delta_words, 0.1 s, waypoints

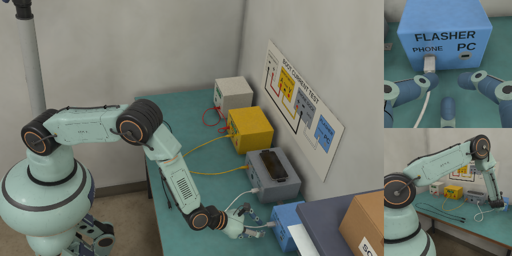R 248 1050 715, 86 49 14, -11 45 -89, 25, tips 0 -21 147, 18 11 146, -18 10 146. Base. Camera 1119, 1 65 76, 100 -2 0

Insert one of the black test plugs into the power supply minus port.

R left 71 up 20 away 41 tipaway 4 cw 10 tipleft 17 open 1t500501500i500500500m500500500 B500500500
